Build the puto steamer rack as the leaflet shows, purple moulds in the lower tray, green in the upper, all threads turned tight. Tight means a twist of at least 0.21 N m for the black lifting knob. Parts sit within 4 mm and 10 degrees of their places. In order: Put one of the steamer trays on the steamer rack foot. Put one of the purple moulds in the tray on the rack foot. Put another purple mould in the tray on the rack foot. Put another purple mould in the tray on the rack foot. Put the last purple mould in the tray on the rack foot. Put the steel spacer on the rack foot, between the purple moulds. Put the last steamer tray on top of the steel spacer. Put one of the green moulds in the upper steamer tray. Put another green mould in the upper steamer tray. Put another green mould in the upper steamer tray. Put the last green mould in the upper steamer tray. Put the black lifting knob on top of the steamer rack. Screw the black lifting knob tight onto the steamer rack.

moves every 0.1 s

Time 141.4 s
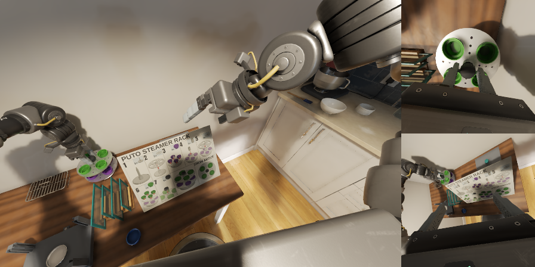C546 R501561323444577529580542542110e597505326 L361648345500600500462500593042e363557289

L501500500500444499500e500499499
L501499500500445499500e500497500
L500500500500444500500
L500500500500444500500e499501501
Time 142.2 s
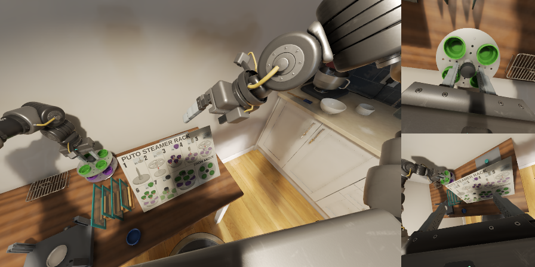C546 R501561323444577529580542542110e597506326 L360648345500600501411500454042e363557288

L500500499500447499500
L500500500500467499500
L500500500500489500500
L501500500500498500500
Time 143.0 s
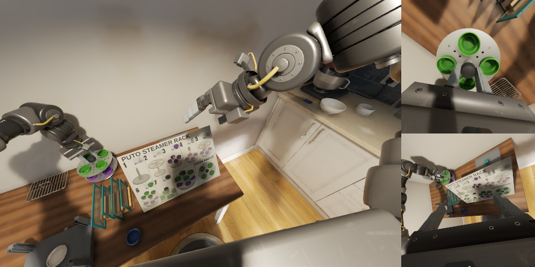C546 R501561323444577529580542542110e597506326 L360648345500600500445500417032e362560288

hold
hold
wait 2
L500500500500523500500e500494501
L500500500500546500500
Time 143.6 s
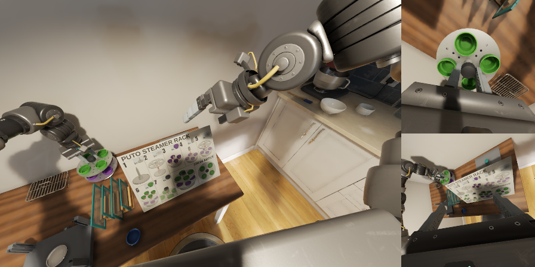C546 R501560323444577529580542543110e597505326 L361647345500600500427501431031e362559288

L500500500500555500500
L500500500501556500500e500489500
L500500500501556500500
L500500500500556500500
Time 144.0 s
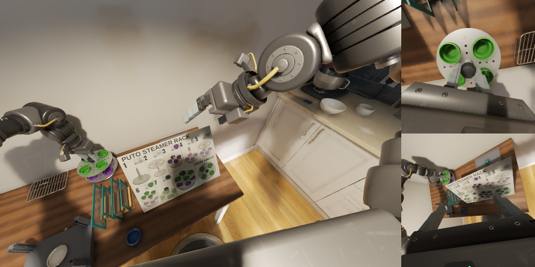C546 R501561323444577529580542542110e597506326 L361648345501600500400501508031e363555289

L500500500500556500500
L500500500501556500500e500490501
L500500500501556500500
L500500500501555500500
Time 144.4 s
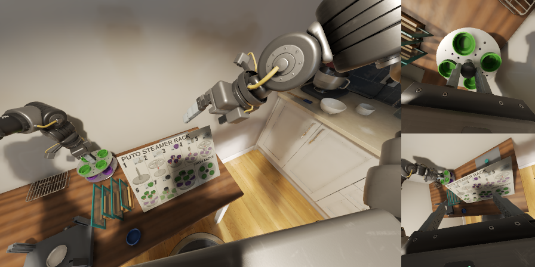C546 R501561323444577529580542542110e596506326 L361648345501600500438500579031e364551290

L500500500501556500500e500496500
L500500500501556500500e500501499
L500500500501556500500
L500500500501556500500e500501499
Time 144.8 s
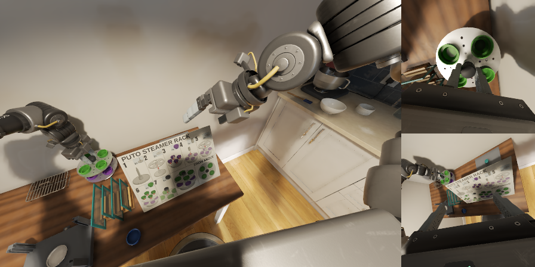C546 R501561323444577529580542542110e597505326 L361648345501600500516500599031e364550290

L500500500501556500500
L500500500501553500511e498499499
L500500500501533500500
L500500500501512500500
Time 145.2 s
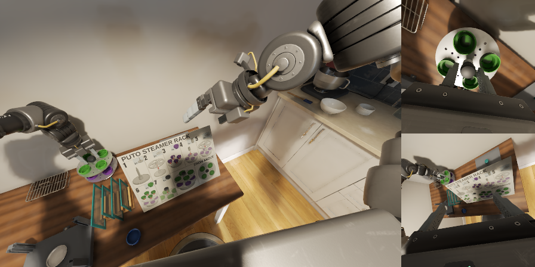C546 R501561323444577529580542542110e597505326 L361648345500600500569500572042e365550291

hold
L500500500500496499500
L500500500500477499500
L500500500500456500500
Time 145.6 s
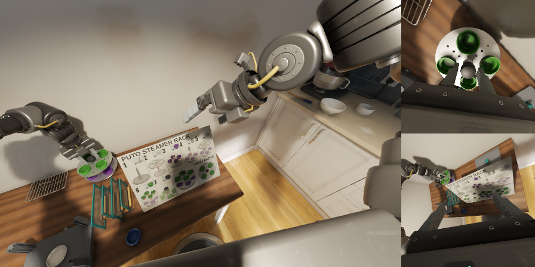C546 R501561323444577529580542542110e597505326 L361648345501600500552499586042e364551290

L500500500500446500500
L500500500500444500500
L500500500499445500500
L500500500499444500500
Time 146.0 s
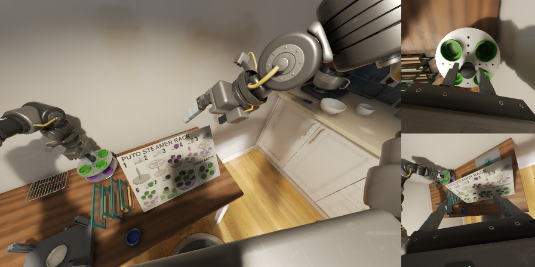C546 R501561323444577529580542542110e597505326 L361648345501600500472500596042e363555289

L500500500500444500500
L500499500500444500500e499501498
L500500500500444500500
L501499500500444500500e500498501
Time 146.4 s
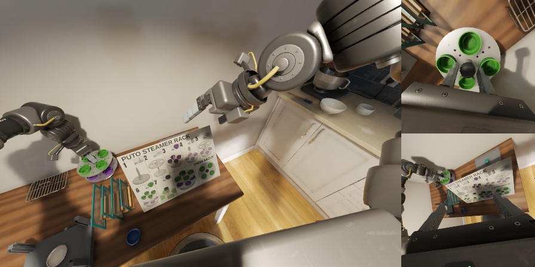C546 R501561323444577529580542542110e597505326 L361648345500600501410500543042e363558288

L500500499499445499500
L500499500500445499500e500498501
L500501500500444500500e500498500
L500500500500444500500
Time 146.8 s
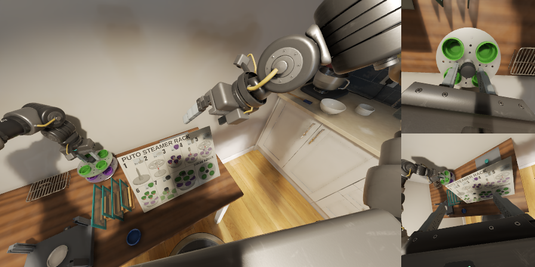C546 R501561323444577529580542542110e596505326 L360648345500600501407500463042e363557288

L501500499499444500500e501505499
L500499500500448500500
L500500500500467500500
L500500499500488499500
